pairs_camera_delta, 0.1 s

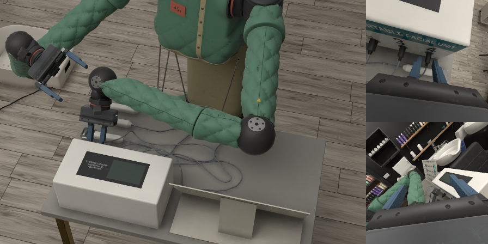R -325 -118 1770, 79 53 -31, -59 80 -13, 110. L -277 72 1936, -14 96 23, -97 -18 16, 27. Camera 1595, -1 -65 -76

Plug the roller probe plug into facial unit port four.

R: position x=+0 y=+0 z=+0 | L: position x=+20 y=-36 z=+3 rotation rx=+0.0 ry=+0.0 rz=-0.1 grip=+39
